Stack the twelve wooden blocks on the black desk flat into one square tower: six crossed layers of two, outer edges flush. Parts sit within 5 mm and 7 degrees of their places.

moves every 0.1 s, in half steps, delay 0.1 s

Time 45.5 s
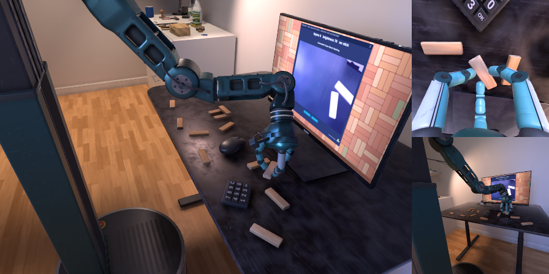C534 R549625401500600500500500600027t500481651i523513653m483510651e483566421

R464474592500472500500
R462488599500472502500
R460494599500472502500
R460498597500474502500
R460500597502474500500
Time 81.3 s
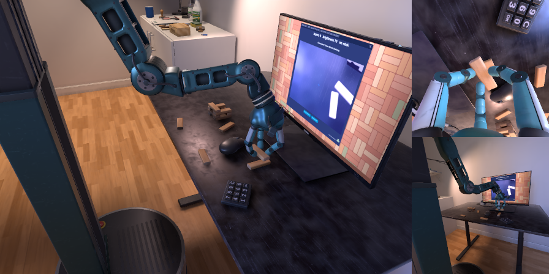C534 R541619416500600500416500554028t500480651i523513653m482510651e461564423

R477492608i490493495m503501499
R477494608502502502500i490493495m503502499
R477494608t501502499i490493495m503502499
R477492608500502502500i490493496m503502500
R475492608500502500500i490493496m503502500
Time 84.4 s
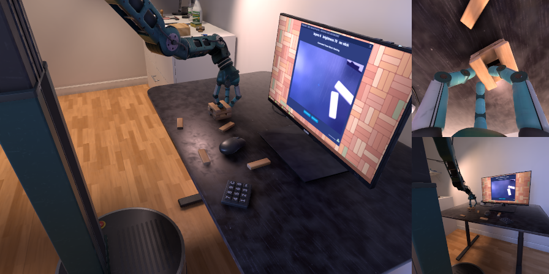C534 R522624503500600500419500559028t500480651i523513653m482510651e465550465

Rt500498500i501501500
Rt500497500i501501500m497502500
Rt500493500i504502499m495503500
Rt500492501m494504501
Rt500493501i502501500m495503501
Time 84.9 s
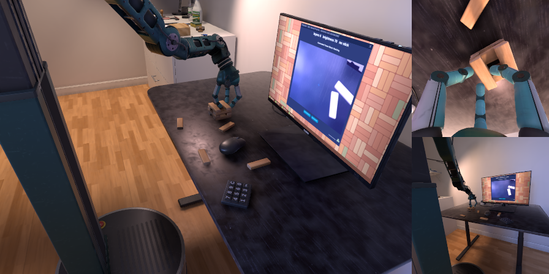C534 R522624503500600500419500559038t500474651i526515653m478513651e465550465

Rm496502501
R502494500
R502470500502500498500
R500444498508500494500
R502428496515498485500
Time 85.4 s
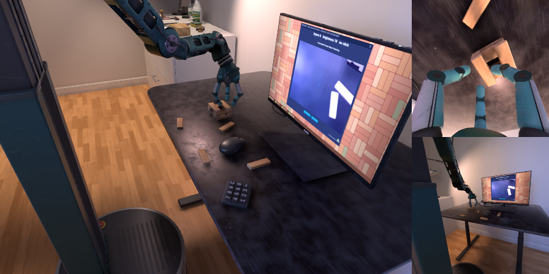C534 R522619503501600501419500559046t500469652i528516653m473515652e465551464

R503420492521498477500
R509420487524498474500
R517422483524496472500
R527426478524496470500
R534432474524496470500
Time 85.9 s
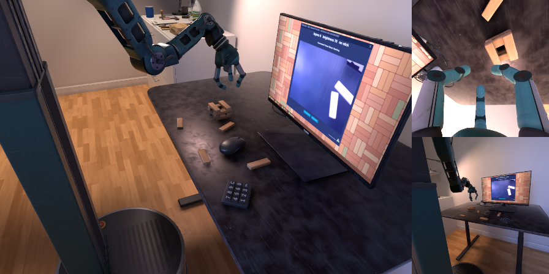C534 R526598500524595522418507557046t500469652i528516653m473516652e455561452

R544442465524498470500
R552452461522498471500
R557466456522496469500
R561476454522496469500
R563484454520498469500
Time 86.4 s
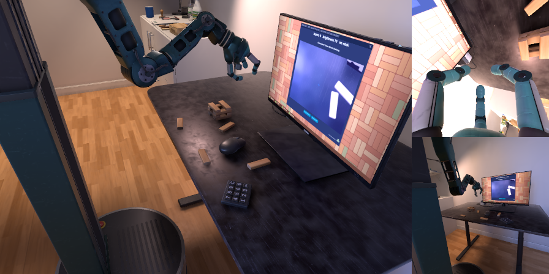C534 R540584491547578542420518557046t500469652i528516653m473516652e450566440

R561490454520498469500
R548502463516498473500
R532512474511498479500
R517512487505500488500
hold
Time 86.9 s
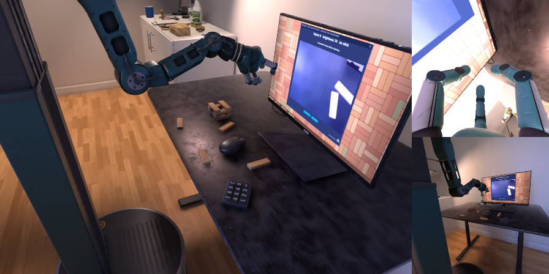C534 R553583481562558553424528558046t500469652i528516653m473516652e446568432

hold
hold
R500504500
R500514500e500514500
R500528500e500530500
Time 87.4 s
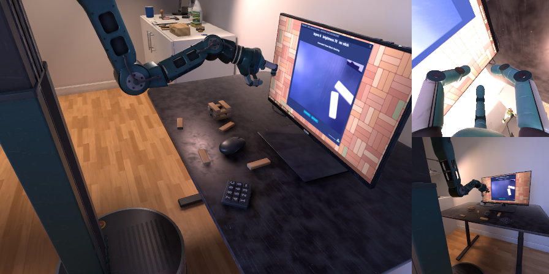C534 R553584481562557553424528559046t500469652i528516653m473516652e446568432

R500542500e500540500
R500550502e498542498
R500550500e498542498
R500546500e500542500
R500540500e500542500
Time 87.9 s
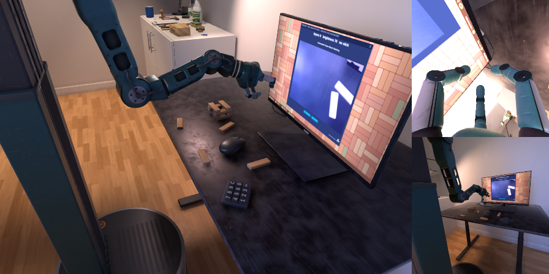C534 R553596481562558553424528559046t500469652i528516653m473516652e446578432

R500540500e500542500
R500538500e500542500
R500542500e500542500
R500542500e500542500
R500540500e500542500
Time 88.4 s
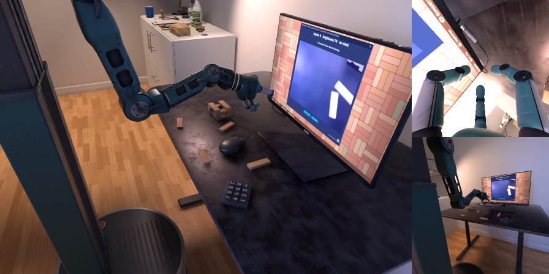C534 R553608481562558553424528559046t500469652i528516653m473516652e446590432

R500532500e502540500
R500518500e502530500
hold
hold
R500500500
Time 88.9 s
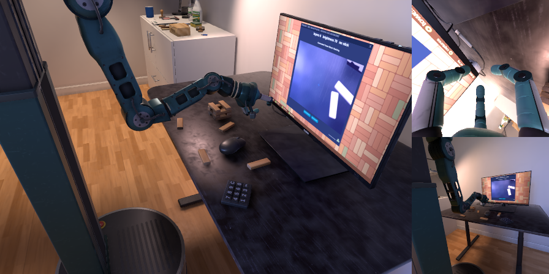C534 R553613481563557553424528559046t500469652i528516653m473516652e446598432

hold
hold
R522506497502498500500
R542512495
R554510505
R559504516500502500500
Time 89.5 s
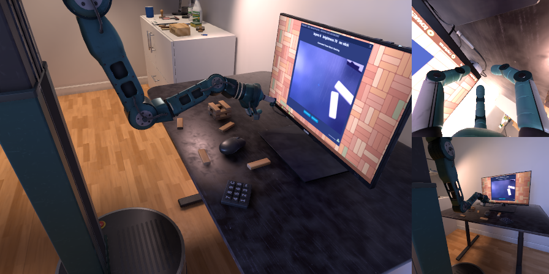C534 R558615481562557554424528558046t500469652i528516653m473516652e449597433

R558498526500506500500
R554498535500510500500t500496501
R556498537500512500500
R558500532500510500500t500495501
R558500528500510500500t500496502
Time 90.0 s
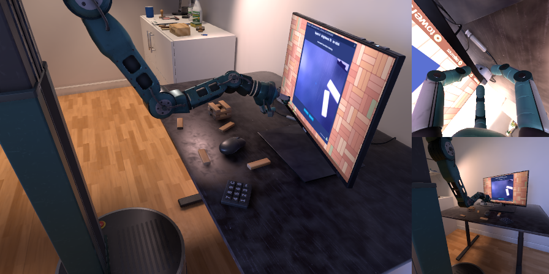C534 R573615488565557550428527563045t500471652i528516653m473516652e464591441

R558500524500510500500t500496502
R561498518500510500500
R563500514498512500500
R559500510498512500500
R553500509500510500500t500498500
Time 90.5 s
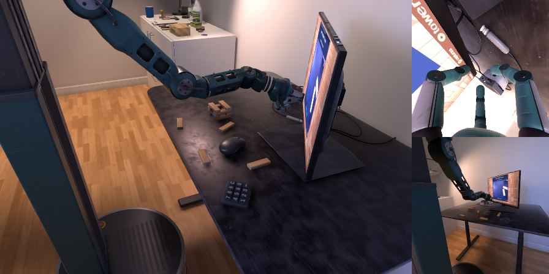C534 R590615494570557543434528570047t500468653i528516653m473516652e480578451

R544500505500508500500
R530502502
R514502501500502502500e548416523
Rt500501499e527448512
R500500500
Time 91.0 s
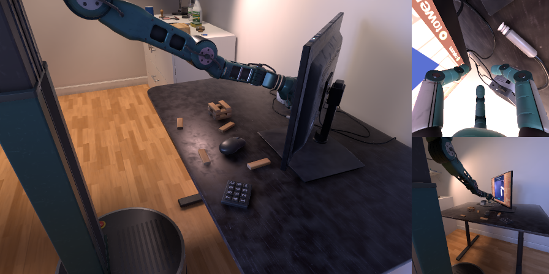C534 R600615495573557539439528574048t500466653i528516653m473516652e496556459

hold
Rt500501500
Re492516497
R492502501
R478502503
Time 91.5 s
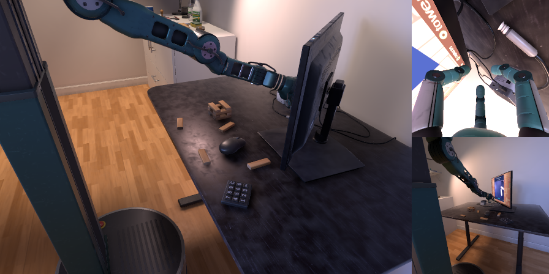C534 R600615495572557539439527574047t500468652i528516653m473516652e496555459

R472500506
R472498508
R468500508
R470502506
R484502503
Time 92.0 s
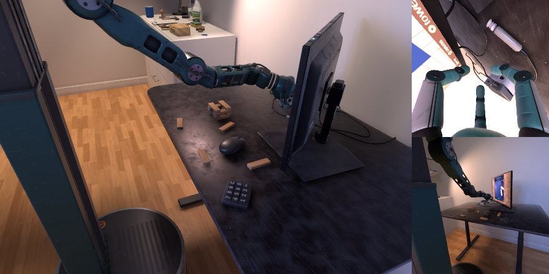C534 R593615497572557539438527574047t500468652i528516653m473516652e485572455

hold
hold
hold
R500498500
hold
R500494500e500494500
